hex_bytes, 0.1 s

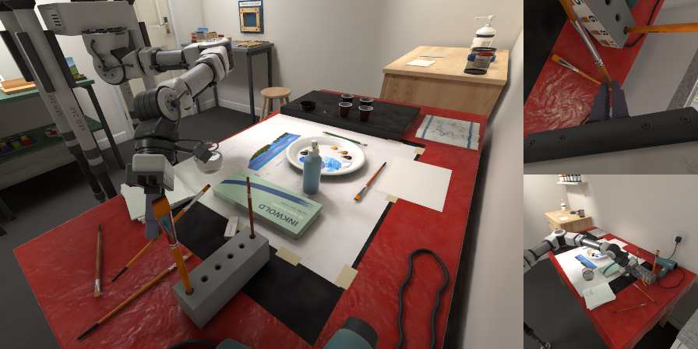R -198 311 297, 0 72 -69, 22 -68 -70, 6. Base. Camera 417, -2 56 83, 100 4 0

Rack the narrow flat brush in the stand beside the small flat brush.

88180B78C82A8E29AEFFF800800800
